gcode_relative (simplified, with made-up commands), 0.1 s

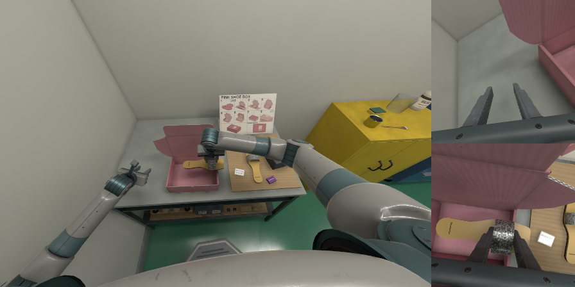R 580 -51 147, 23 -3 -97, -10 -100 1, 44. L 597 337 108, 70 1 -72, -27 -92 -28, 49. Base. Head -8 50. Camera 132 -10 835, 63 -9 -77, -14 -99 0

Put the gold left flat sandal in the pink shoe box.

T1 G91 G1 X2.3 Y6.3 Z-0.2 A0.0 B0.0 C0.0 S33.3
T2 G91 G1 X0.0 Y0.3 Z-0.6
